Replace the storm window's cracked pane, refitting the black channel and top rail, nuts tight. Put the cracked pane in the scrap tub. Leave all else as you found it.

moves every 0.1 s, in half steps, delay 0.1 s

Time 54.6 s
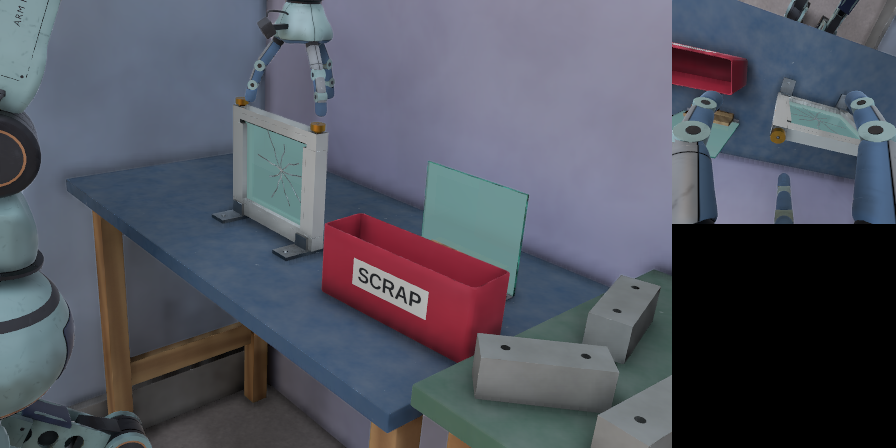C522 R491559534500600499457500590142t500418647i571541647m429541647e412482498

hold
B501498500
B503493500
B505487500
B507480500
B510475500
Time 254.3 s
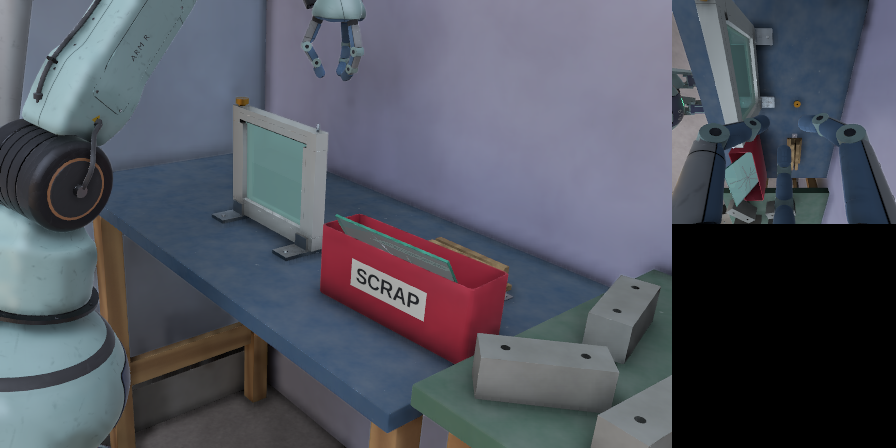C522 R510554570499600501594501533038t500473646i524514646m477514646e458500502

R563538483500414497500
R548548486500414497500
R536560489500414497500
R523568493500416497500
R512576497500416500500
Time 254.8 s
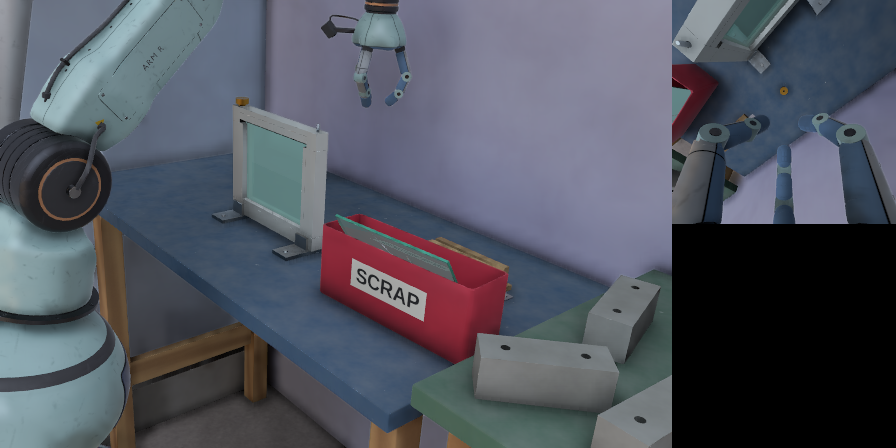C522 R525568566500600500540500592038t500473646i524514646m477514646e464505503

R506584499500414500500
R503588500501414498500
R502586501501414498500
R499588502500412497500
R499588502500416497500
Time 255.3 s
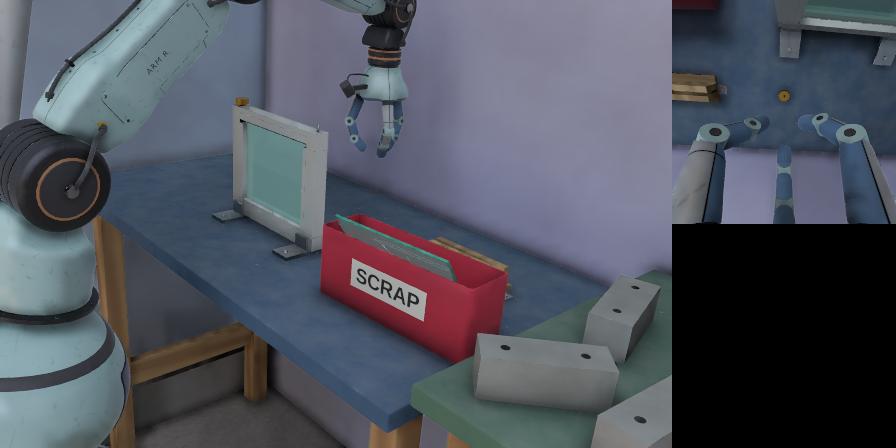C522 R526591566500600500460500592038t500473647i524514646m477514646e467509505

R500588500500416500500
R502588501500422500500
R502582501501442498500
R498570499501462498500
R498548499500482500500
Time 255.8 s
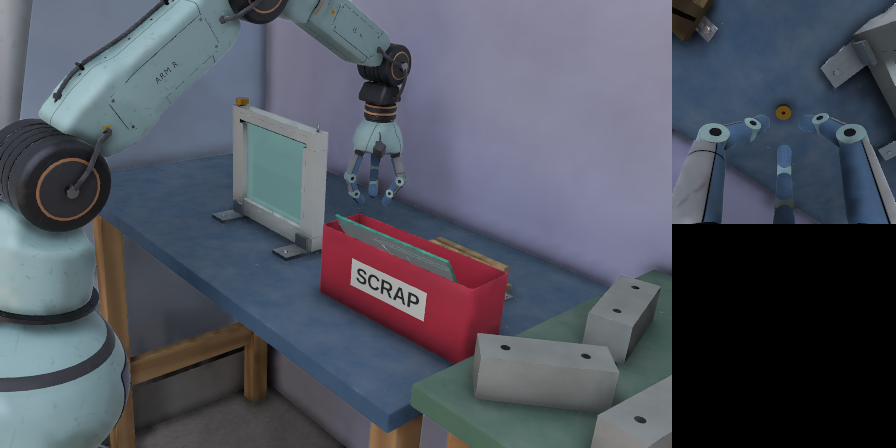C522 R526615566500600500411500546038t500473647i524514646m477514646e472516509

R500528500500494500500
hold
hold
hold
hold
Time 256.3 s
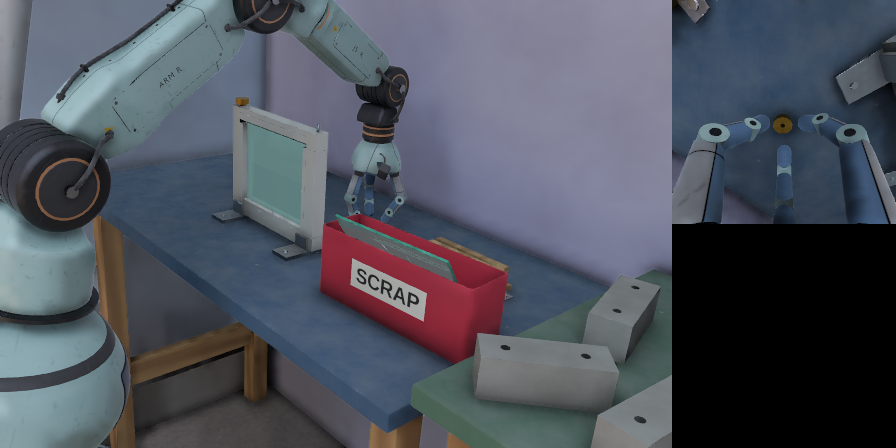C522 R526621565500600500409500541038t500473647i524514646m477514646e472517510

hold
R500506503
R502514504
R502524504
R502528501t500505500i497498500m503498500
R500524500
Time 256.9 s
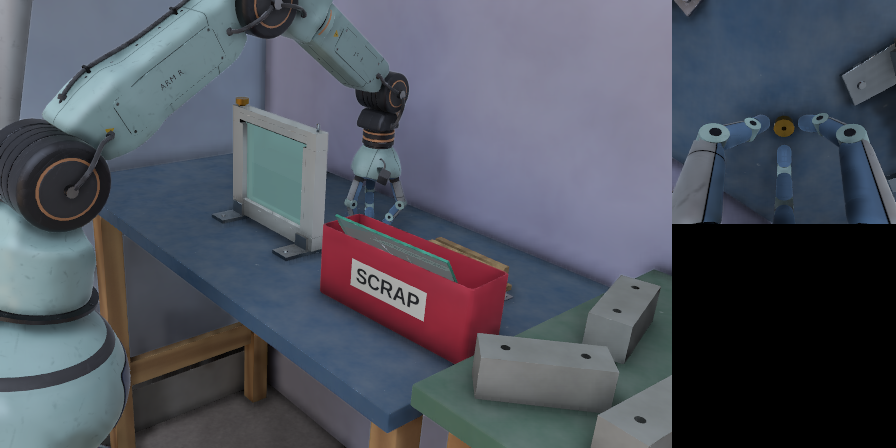C522 R526625566500600500409500541037t500473647i523514646m477514646e473520511

R500516500t500505500i497498500
Rt500505500i497498500m503498500
Rt500505500i497498500
R500500500t500505500i497498500m503498500
Rt500505500i496498500m503498500
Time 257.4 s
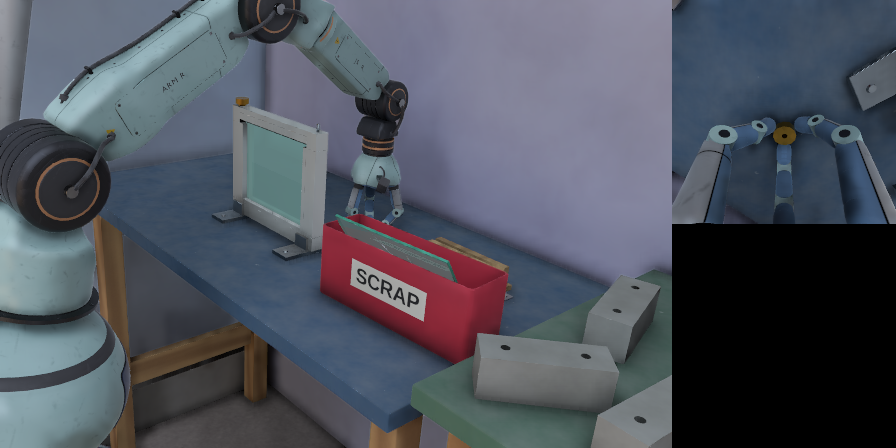C522 R526627566500600500409500541025t500482647i519511646m481511646e474521511

Rt500503500i496498500
Rt500502499i498499499
Rt500506497i493496497m507496497
Rt500510495i488493494m512493494
Rt500510495i487492493m513492493
hold
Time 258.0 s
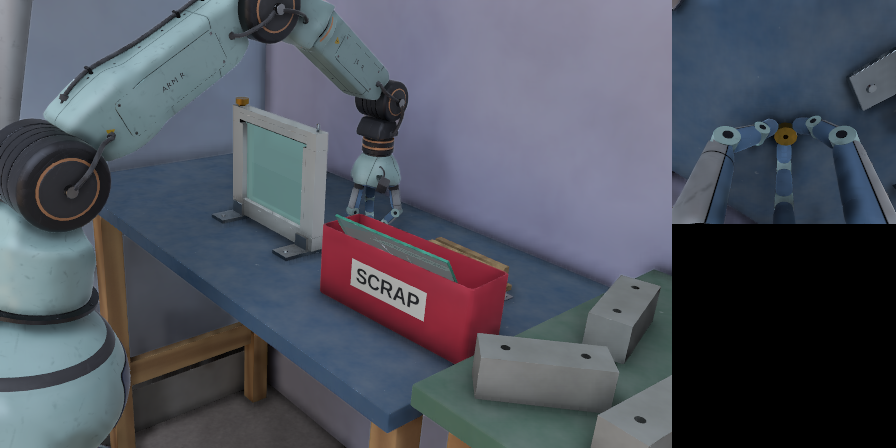C522 R526627566500600500409500541021t500484646i517510646m483510646e474521511

hold
R500502500i488494494
hold
hold
R500490500
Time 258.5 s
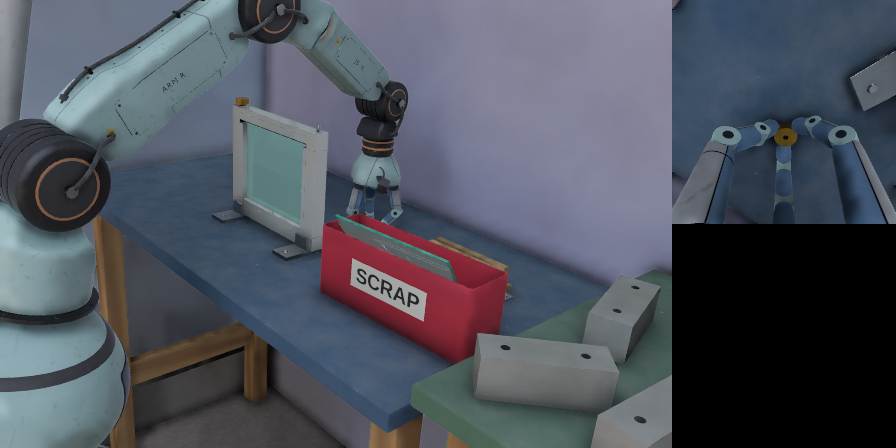C522 R526627566500600500409500541020t500484646i517509646m483510646e474521512

R500478500
R495460496500494500500
R490442490500484500500
R481422483500474500500
R476410479500466500500
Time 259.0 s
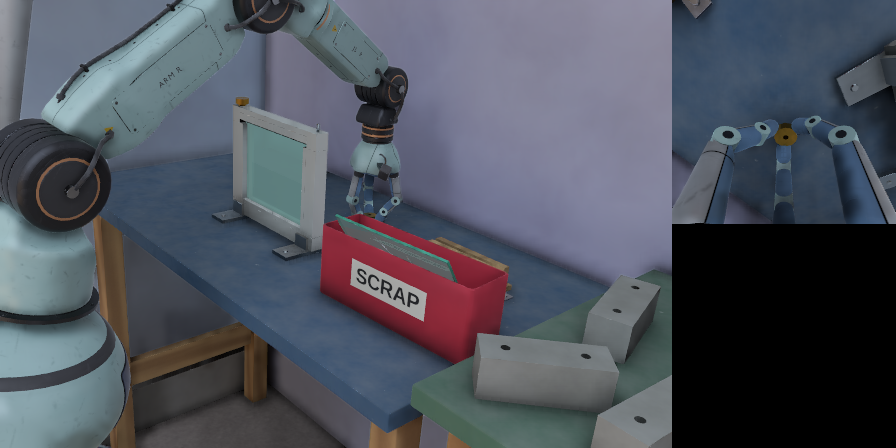C522 R525617565500600500406500534020t500484646i517509646m483510646e470513507

R474406475500462500500
R474408475500462500500
R474406475498462499500
R474406475497460500500m513494494
R474406475499460502500
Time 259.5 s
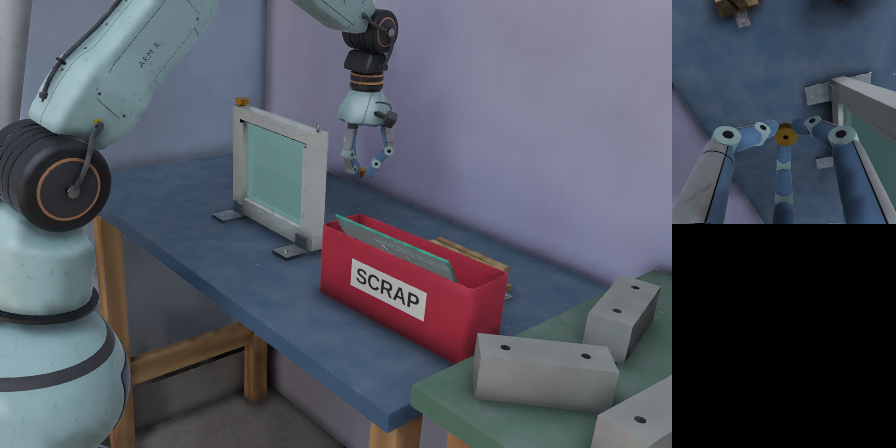C522 R517591558501600500400501498020t500484646i517509646m483510646e460498497

R472406474499462502500
R470410470500460500500
R465420466500458500500
R454438458499460502500
R449460451499462502500i487495494m513493493
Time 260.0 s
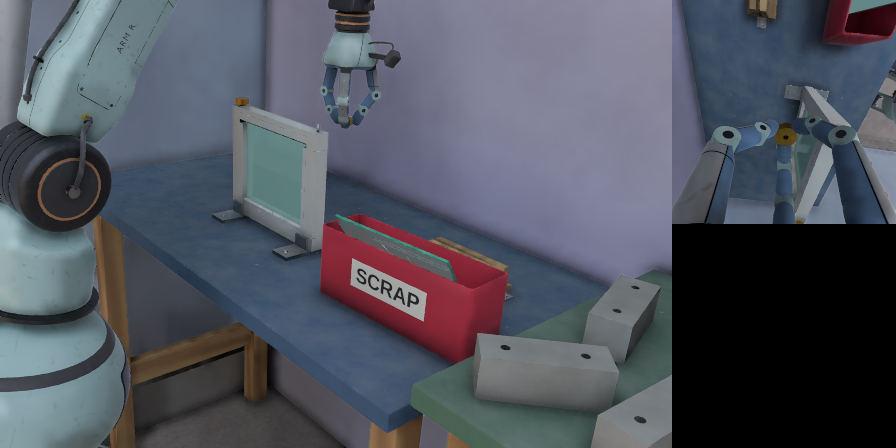C522 R509567550501600500408501460020t500484646i517509646m483510646e449488485

R454484455500468500500
R464502465500478500500
R479512479499486502500
R492514491
R498510499
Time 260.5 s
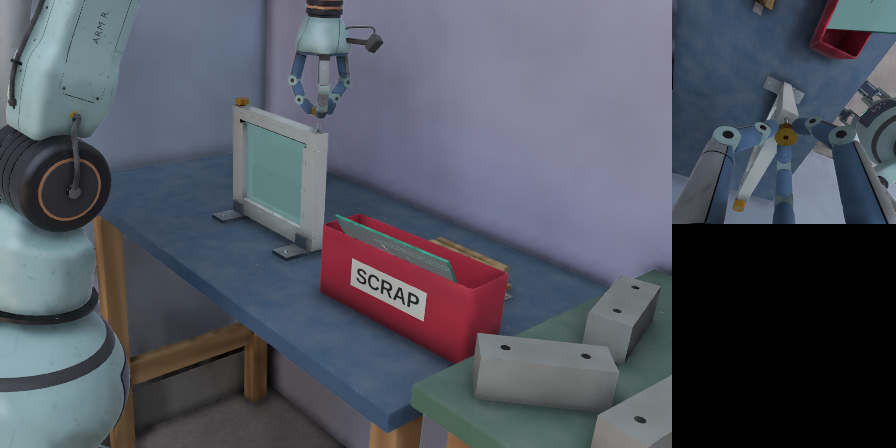C522 R499565541500600500420500441020t500484646i516510646m483510646e442484477

hold
hold
hold
R500500500
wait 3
R502502501
R502506501
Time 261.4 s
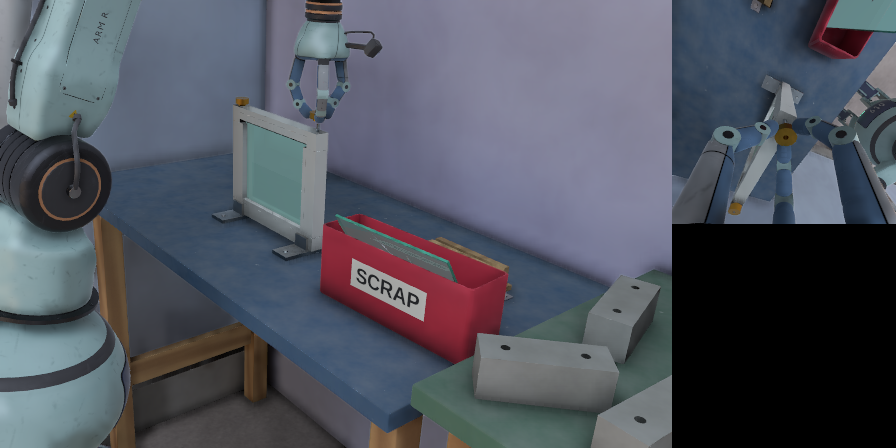C522 R499566541500600500419500441020t500484646i516510646m483510646e442484477

R503510500
R501510498
R500510500
R499510502
R500510500
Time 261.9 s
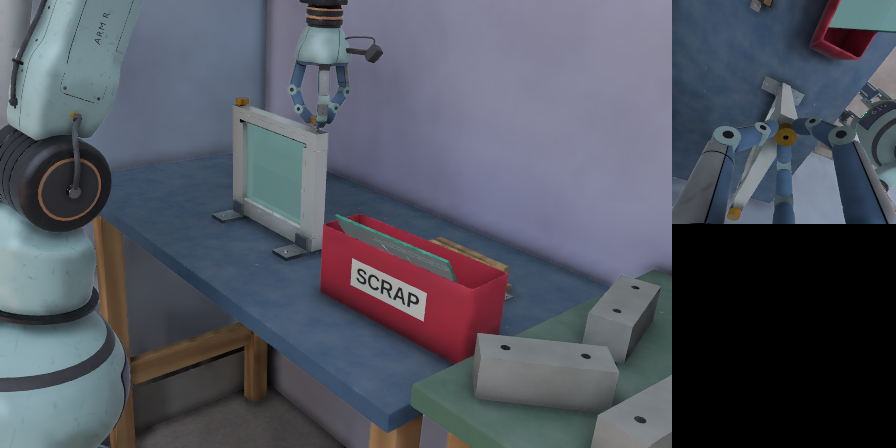C522 R499569541500600500419500441020t500484646i516510646m483510646e443484478

R500508500
R500508500
R498508499
hold
R500500500
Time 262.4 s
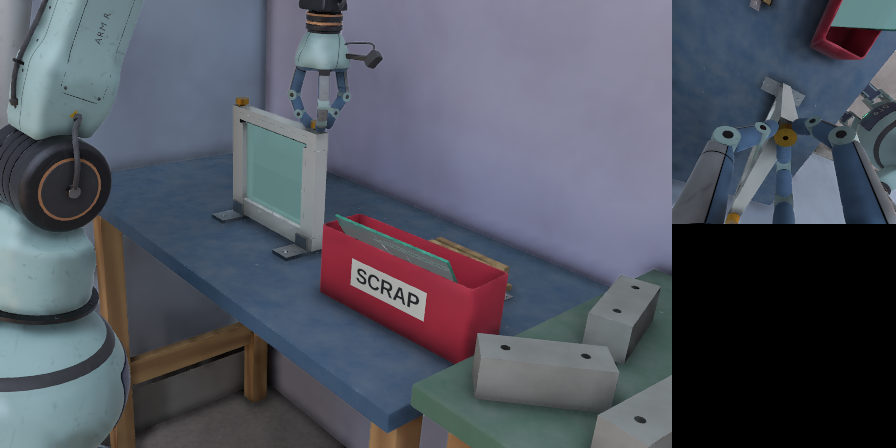C522 R499571541500600500419500441020t500484646i516510646m483509645e443484478

Rt500508496m514495494
hold
hold
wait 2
R498500499500546500500
R498500499500592500500
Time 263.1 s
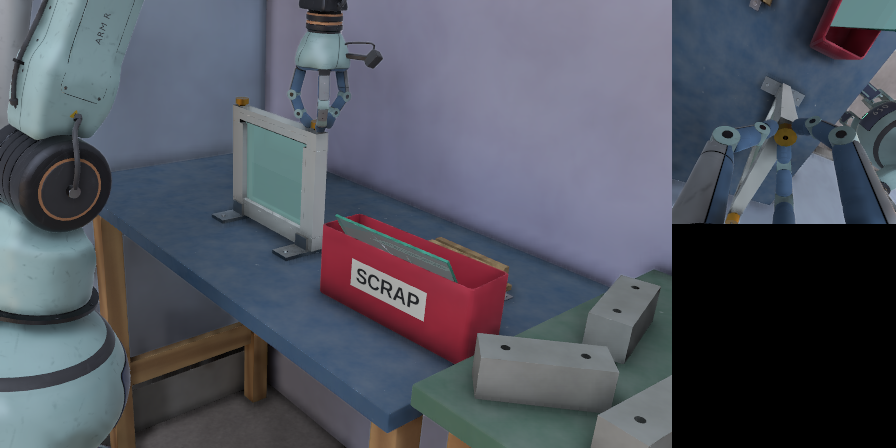C522 R499570541500600500412500452021t500484646i517509646m483510645e443484478

R500502497500610500500
R500500497500608500500
R498500499500608500500
R498502499499610502500i486496494m512493494
R498502499500610503500
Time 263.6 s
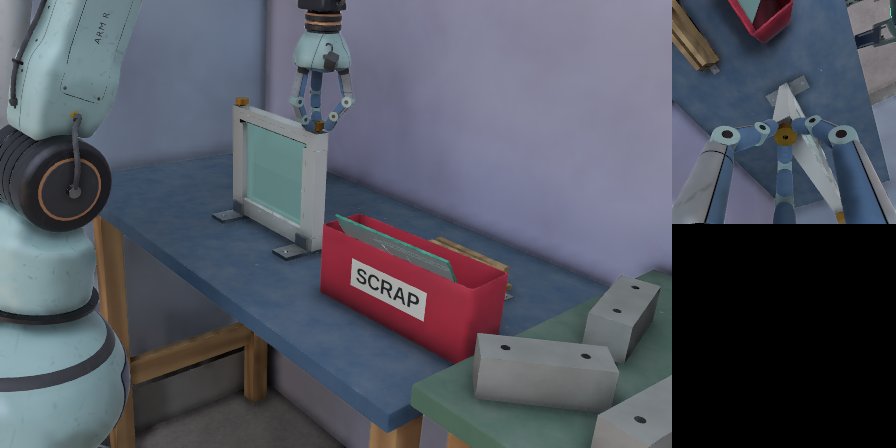C522 R499570540500600500415500552021t500484646i517509646m484511645e442484478

R498500499500610500500
R497500500500608500500
R497502500500612500500
R499502502500610500500
R499500502502608501500
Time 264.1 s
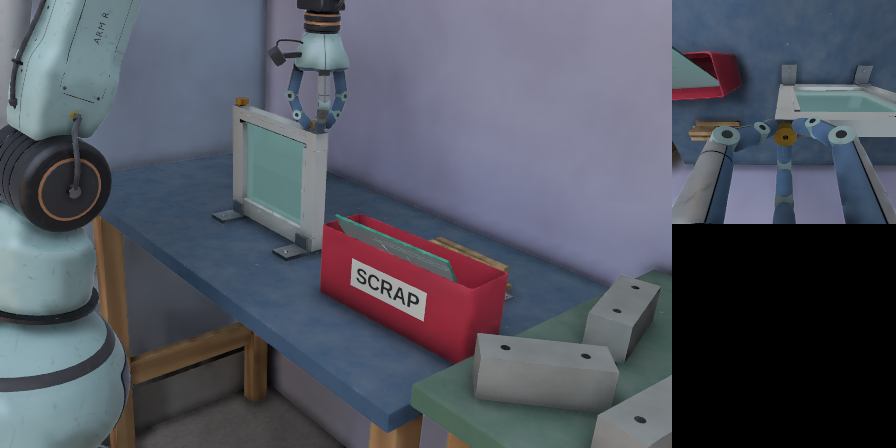C522 R498571540501600500503500600021t500484646i517510646m483510645e442484478

R499500502502608501500
R499502502500610500500
R500502503500612500500
R500500503502610501500
R500500503502610501500
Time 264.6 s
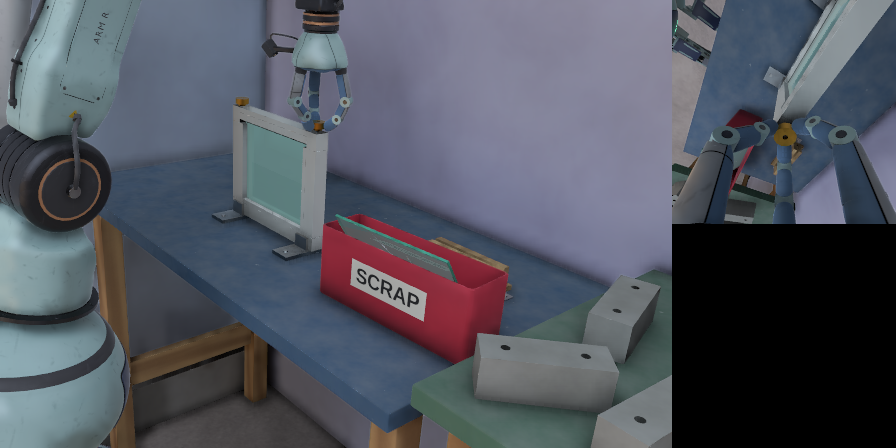C522 R498571540500600500587500549021t500484646i517510646m483510645e442484478

R502502501500612500500m512492494
R502502501500610500500
R502500501502612501500
R502500501502608501500
R502502501500610500500
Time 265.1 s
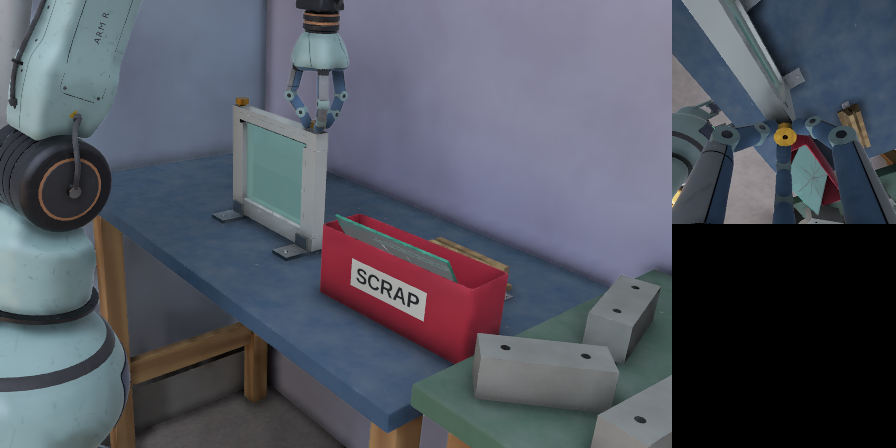C522 R498571541500600500586500449021t500483646i516510646m483509645e442484478

R502502501499610502500
R503500500502608501500
R503500500500612500500
R501500498500610500500
R501502498500608500500
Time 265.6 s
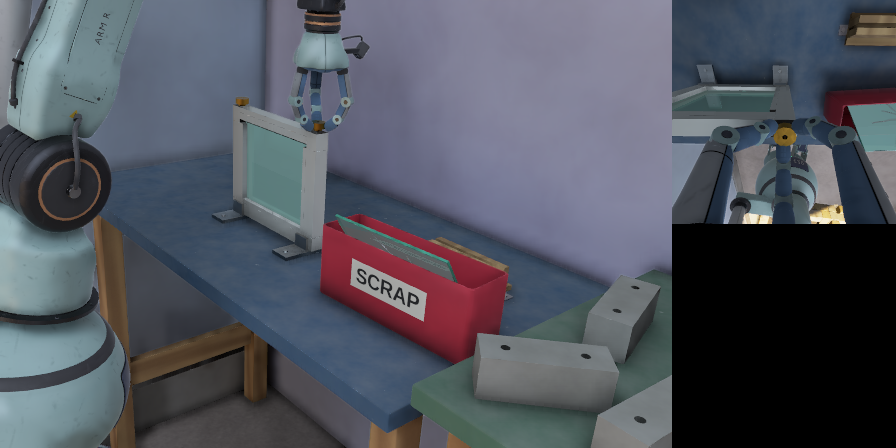C522 R499571541500600500498500400021t500483646i516510646m483509645e442484478

R501502498500604500500
R500500500500564500500
R500500500500520500500
Ri487495494m513494494
R500500500500500500500
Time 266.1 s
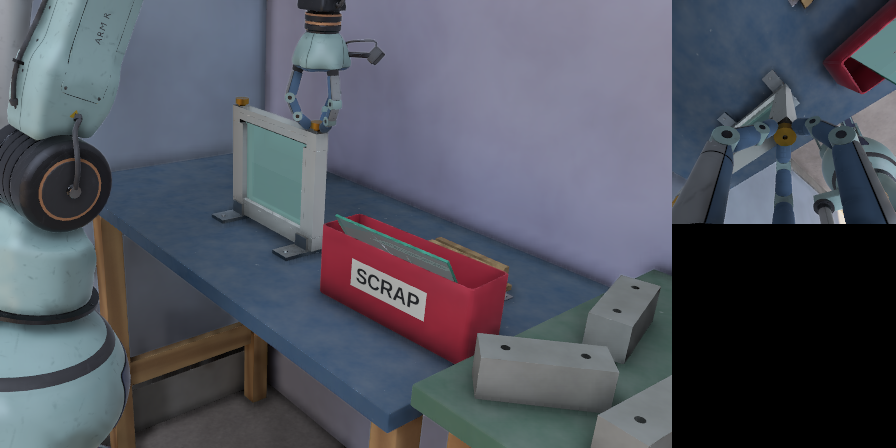C522 R499571541500600500451500413021t500483646i516510646m483509645e443484478

Rt500507497i490496495m510495495
R498500499500498500500t500502500i497499499m503498499
R498498499500488500500t500499500i501501500m499500500
R500498497500448500500t500497500i502502500m497502500
R500500497500404500500t500496499i503502500m496503500
R498500499500386500500i503502500
R500500500500382500500i502501500m499501500
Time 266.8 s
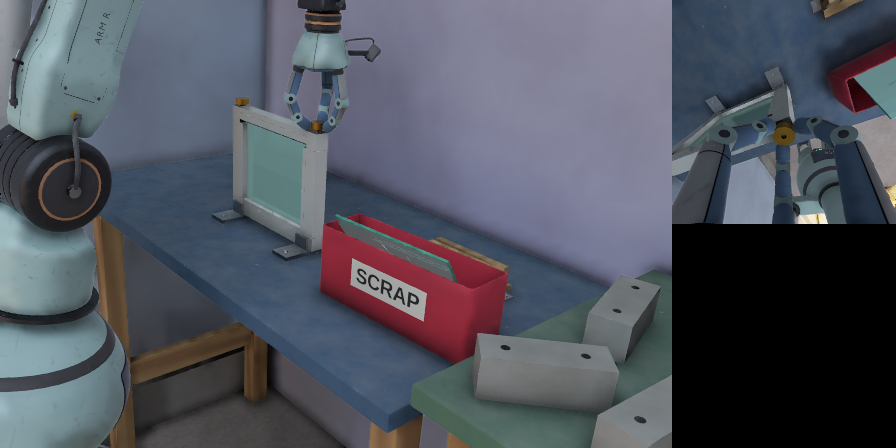C522 R499570540500600500498500400028t500479646i519511646m480511646e442484478

R500500500500382500500t500497500
R500500500500384500500i501500500
R500500500500384500500t500497501m500501501
R500500500501382498500
R500500500501382498500i501501501
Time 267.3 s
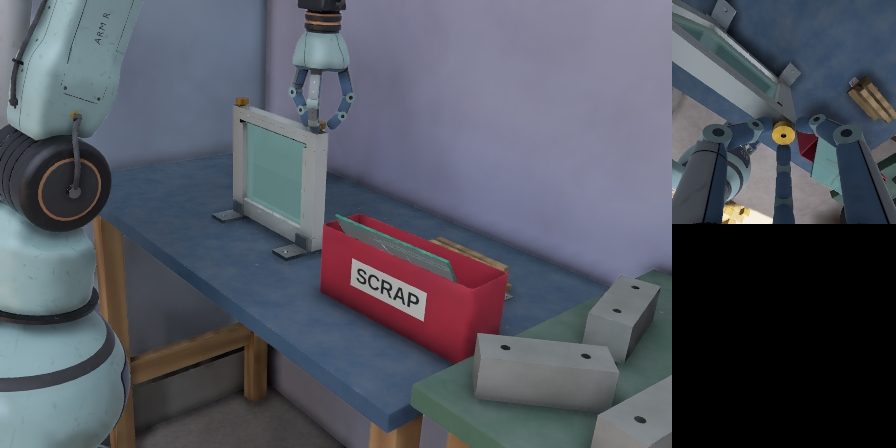C522 R499570540500600500589500455033t500476646i521512646m479512646e442484478

R500500500498382499500
R500500500498382499500
R500500500500380500500
R500500500500382500500
R500500500500384500500
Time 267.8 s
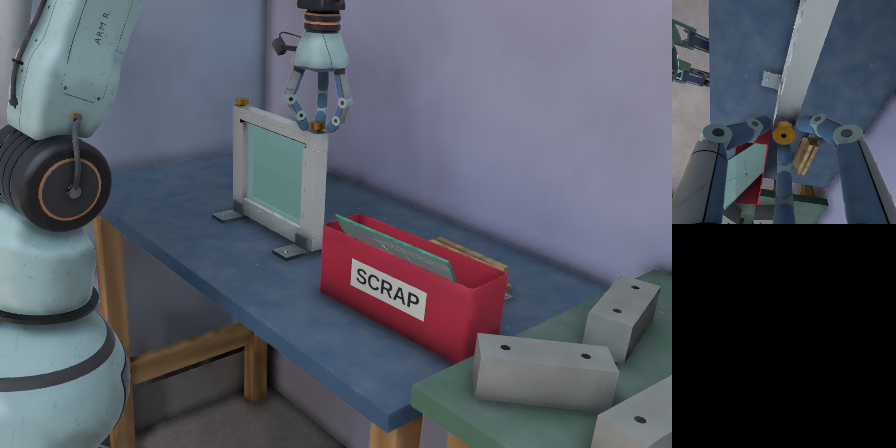C522 R498570540500600500580500561034t500475647i522513647m479513647e442484478

R500500500500380500500
R500500500500382500500
R500500500498384499500
R500500500500384497500
R500500500501382498500
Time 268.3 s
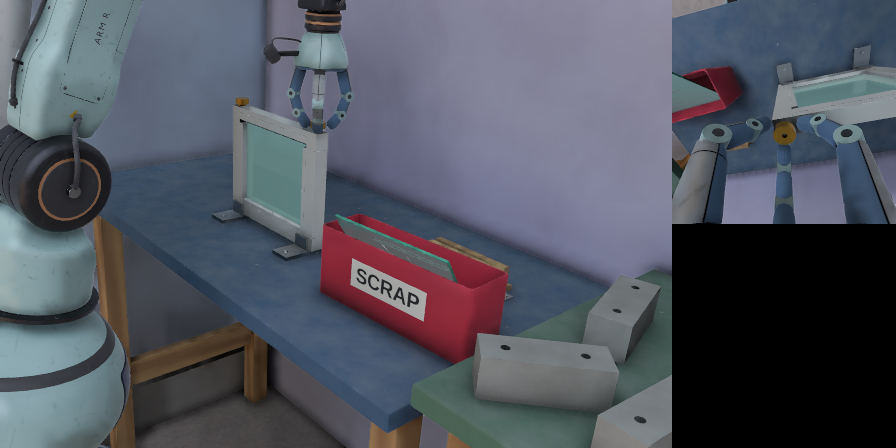C522 R499570540500600500479500598034t500475647i522513647m479513647e442484478

R500500500500384500500
R500500500498384499500
R499500502498382499500
R500500500500382500500
R500500500500384500500t500505500i495497500m504497500
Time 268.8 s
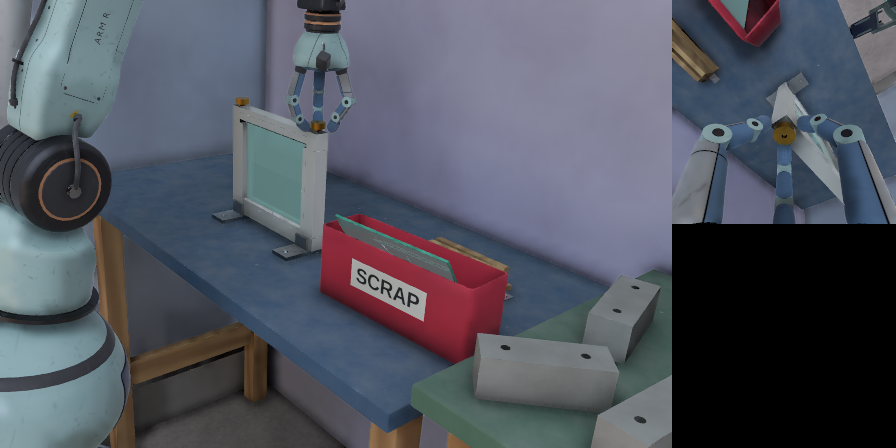C522 R498570541500600500403500525034t500475647i522513647m479513647e442484478

R500500500500382500500
R500500500501390498500t500505500i495497500m504497500
R500500500501434498500t500505500i495497500m505497500
R500500500500488500500t500505500i495497500m505497500
R500500500500548500500t500501499i498498499m502500499
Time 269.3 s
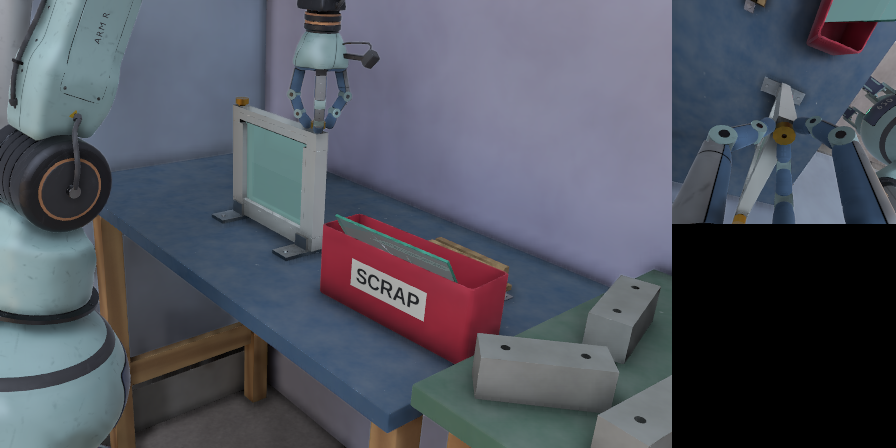C522 R498570541500600500417500444023t500481647i517510648m483509647e442484478

R500500500500596500500t500505497i493495496m506497496
R500500500500616500500t500508496i488493493m511493494
R500500500499616502500t500511495i484492491m513491492
R500500500502616501500i485493492
R500500500500616500500m512492493
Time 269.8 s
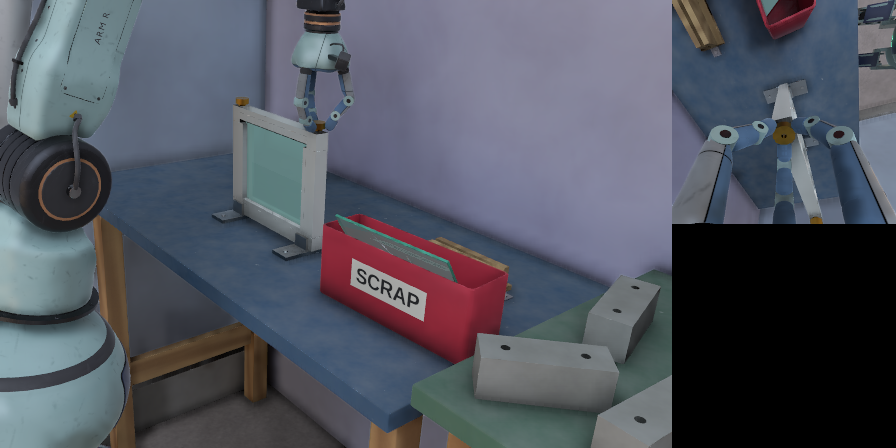C522 R498571541500600500405500532020t500482646i516509647m485509646e442484478

R500498500500618500500
R500498500502618501500
R500498500502618501500m512492494
R500500500499620502500
R500498500499618502500
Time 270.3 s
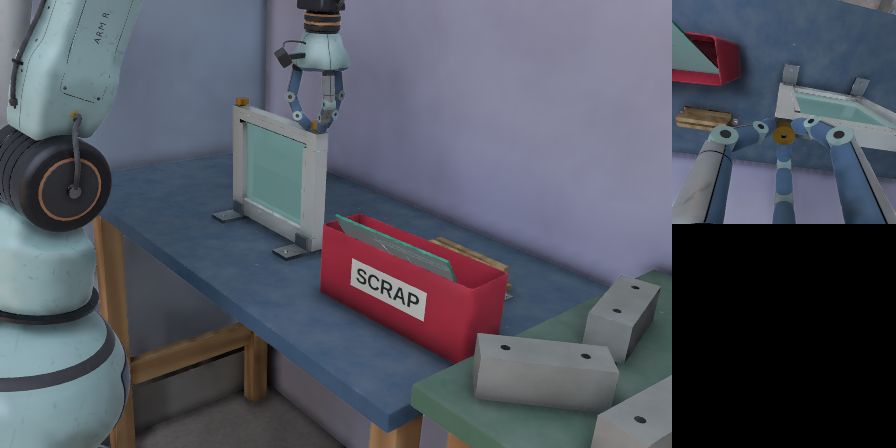C522 R498571541500600500488500599020t500482646i516509647m484509646e442484478

R500498500502616501500
R500500500502616501500
R500498500500620500500
R500498500500618500500
R500500500500618500500
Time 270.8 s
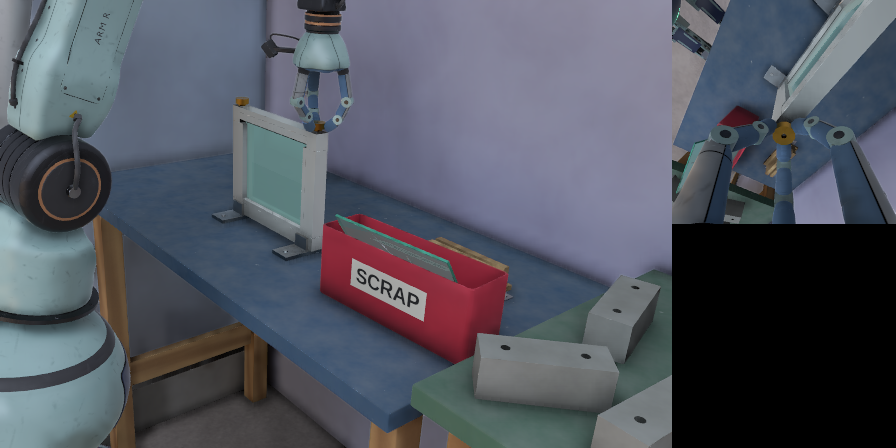C522 R498571541500600500584500554020t500482646i516509647m484509646e442484478

R500500500500616500500
R500498500502618501500
R500498500502618501500
R500500500500618500500
R500500500500620500500
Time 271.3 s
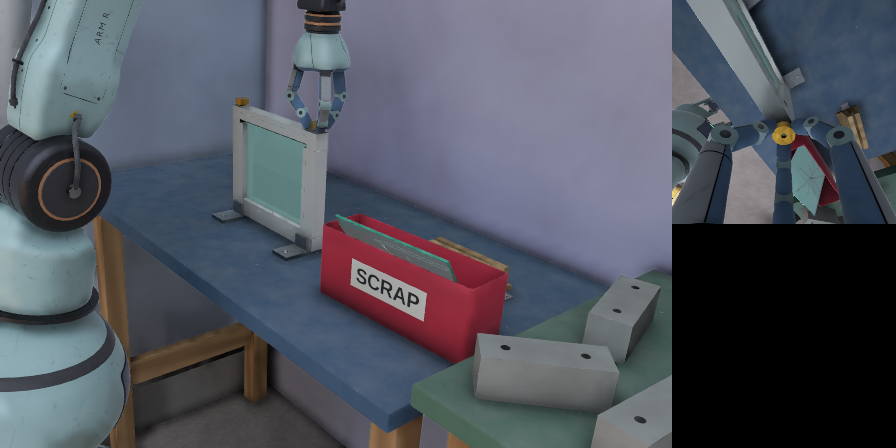C522 R498571541500600500586500449020t500482646i516509647m484509646e442484478

R500498500500618500500i485494492m512491493
R500498500500616500500
R500500500500620500500
R500498500502616501500
R500498500502610501500
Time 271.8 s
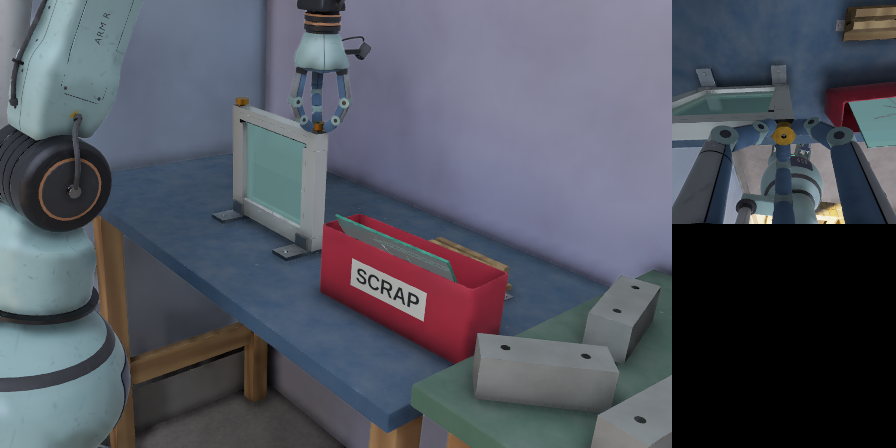C522 R498571540500600500491500400020t500482646i515510646m484508646e442484478

R500500500500568500500
R500498500500524500500
Rt500509496i489494494m511493494
Rt500507497i491495496m509494496
hold
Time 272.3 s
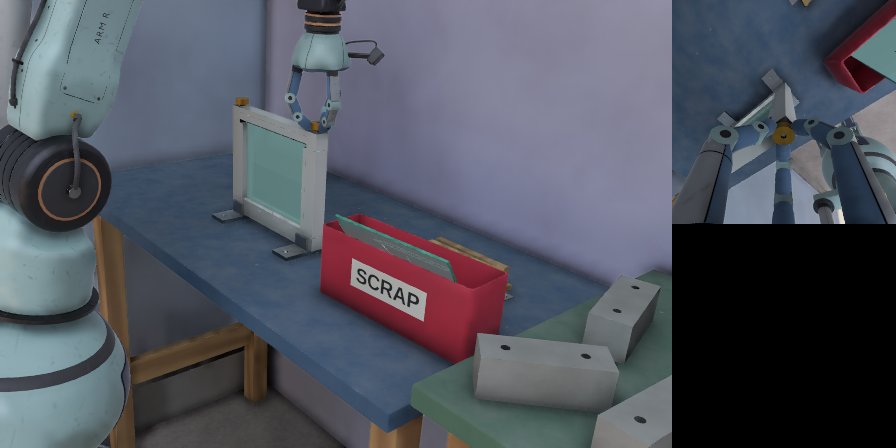C522 R499571540500600500451500413021t500482646i515510647m483508647e442484478

hold
hold
R500498500
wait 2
R500496500500498500500t500504499i495497498m505497498
R500496500500488500500t500499500i499500500m501500500
R500496500498446499500t500498500i502501500m498501500
R500498500498404499500t500496500i504502500m496502500
R500498500500386500500t500495499i506502499m496504499
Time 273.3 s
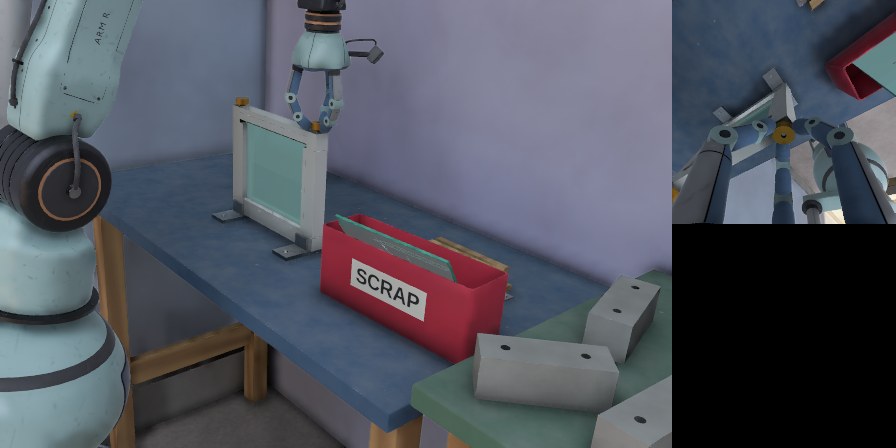C522 R498570540500600500478500402025t500479647i517511647m481509647e442484478

R500500500500384500500t500495500
R500500500500380500500t500497500
R500500500500382500500
R500500500501384498500
R500500500501382498500
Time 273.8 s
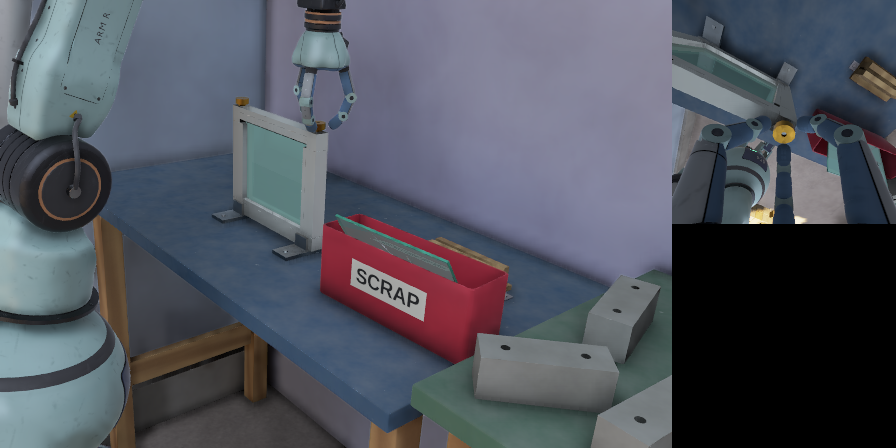C522 R498570541500600500578500437035t500475646i522513646m478513646e442484478

R500500500500384500500
R500500500500384500500
R500500500498382499500
R500500500498382499500
R500500500500382500500
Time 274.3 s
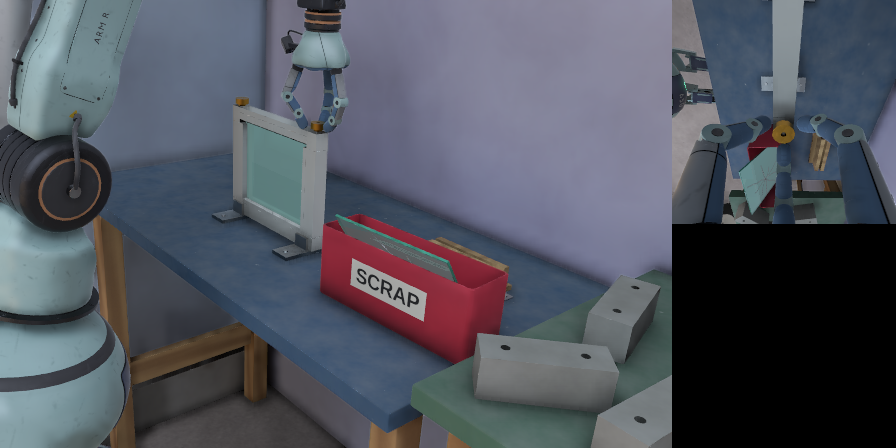C522 R498570541500600500591500542035t500475646i522513646m478513646e442484478

R500500500500382500500
R500500500500384500500
R500500500498380499500
R500500500498380499500
R500500500500382500500
